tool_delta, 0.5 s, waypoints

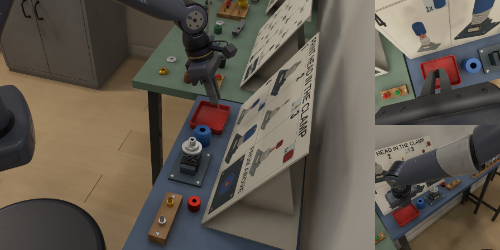R 89 556 756, 33 94 -10, -30 0 -96, 13. Camera 638, 2 65 76, 100 -3 0

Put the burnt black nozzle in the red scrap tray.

R496501541500500500487
